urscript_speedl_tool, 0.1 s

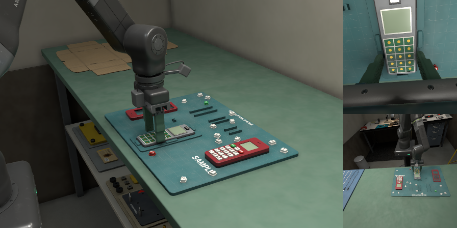R -72 476 976, 0 100 0, 42 0 -91, 58. Base. Camera 507, -3 40 91, 100 6 0

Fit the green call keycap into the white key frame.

speedl(in_tool([-0.006, 0.003, -0.017, 0.00, 0.00, 0.00]), a=5)
rq_move(121)
set_base([0.000, 0.000, 0.00])
